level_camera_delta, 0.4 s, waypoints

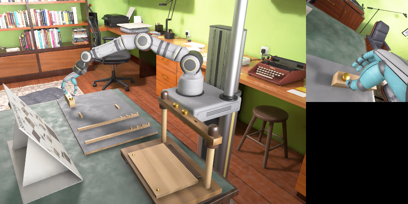R -450 524 1268, 0 99 -12, -100 -1 -6, 32, tips 13 17 104, 20 62 105, 5 61 105. Base. Camera 620, 0 42 91, 100 0 0

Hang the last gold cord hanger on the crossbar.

R502501498500500500501t500499500i500500500m501500500 B500500500
